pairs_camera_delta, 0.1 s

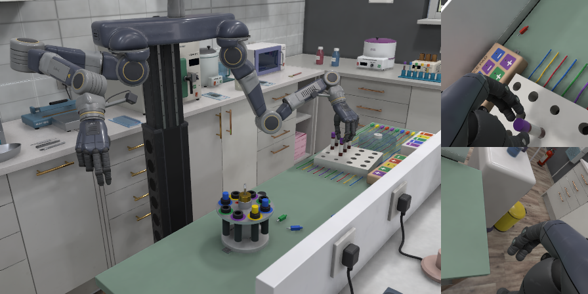R -291 70 994, 3 93 38, 23 36 -90, 45, tips 15 17 124, 24 77 125, 7 77 126, -10 40 66, -21 39 60. L 483 -36 1567, 2 93 37, -44 -33 84, 22, tips 15 -28 124, 24 -66 125, 6 -65 126, -10 -40 66, -21 -40 59. Base. Camera 677, -2 -93 -38

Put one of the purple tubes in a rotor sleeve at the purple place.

R: position x=+0 y=+0 z=+0 grip=+1 thumb thumb_x=+0 thumb_y=+0 thumb_z=+0 index index_x=+0 index_y=+0 index_z=+0 middle middle_x=+0 middle_y=+0 middle_z=+0 ring ring_x=+0 ring_y=+0 ring_z=+0 little little_x=+0 little_y=+0 little_z=+0 | L: position x=-1 y=+5 z=+3 rotation rx=+0.0 ry=+0.0 rz=+0.0 grip=-7 thumb thumb_x=+0 thumb_y=-4 thumb_z=+0 index index_x=+0 index_y=+4 index_z=+0 middle middle_x=+0 middle_y=+6 middle_z=+0 ring ring_x=+0 ring_y=+0 ring_z=+0 little little_x=+0 little_y=+0 little_z=+0 | base forward=+0 left=+0 turn_left=+0.0
